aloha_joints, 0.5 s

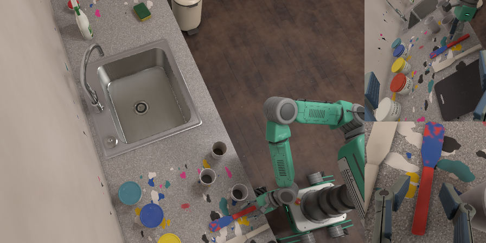R joints 114 15 58 118 47 64 111, 531 -40 967, 72 12 -68, 17 -98 0, 42. L joints 145 69 39 110 -4 -41 77, 497 278 1187, 30 -91 -28, -89 -17 -42, 116. Torso joints 308. Base. Camera 837 32 2503, -8 -34 -94, -97 24 0
[2.532, 1.207, 0.673, 1.912, -0.071, -0.717, 1.341, 1.00, 1.998, 0.263, 1.005, 2.056, 0.825, 1.110, 1.934, 0.36, 0.308, 0.000, 0.000, 0.000]

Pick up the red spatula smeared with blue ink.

[2.532, 1.208, 0.673, 1.913, -0.071, -0.717, 1.342, 1.00, 1.921, 0.237, 0.969, 1.940, 0.772, 1.053, 1.913, 0.02, 0.308, 0.000, 0.000, 0.000]
